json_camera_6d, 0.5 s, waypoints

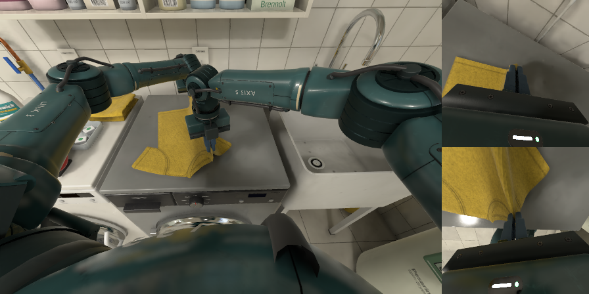R -32 0 515, 2 67 75, 95 -25 19, 4. L -132 -239 732, -18 7 98, 95 -23 20, 3. Base. Head 18 47. Camera 467, 0 -68 -74
{"right": {"position": [-0.032, 0.000, 0.515], "rotation": [-0.313, -0.704, 0.638, 0.950, -0.248, 0.192], "gripper": 0.004}, "left": {"position": [-0.132, -0.239, 0.732], "rotation": [-0.244, -0.969, 0.025, 0.952, -0.235, 0.196], "gripper": 0.003}, "base": [0.000, 0.000, 0.000], "head": [0.310, 0.826]}

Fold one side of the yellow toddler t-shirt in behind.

{"right": {"position": [-0.025, -0.024, 0.471], "rotation": [-0.395, -0.675, 0.623, 0.917, -0.329, 0.225], "gripper": 0.000}, "left": {"position": [-0.152, -0.256, 0.681], "rotation": [-0.331, -0.944, -0.004, 0.918, -0.323, 0.231], "gripper": 0.000}, "base": [0.000, 0.000, 0.000], "head": [0.310, 0.826]}
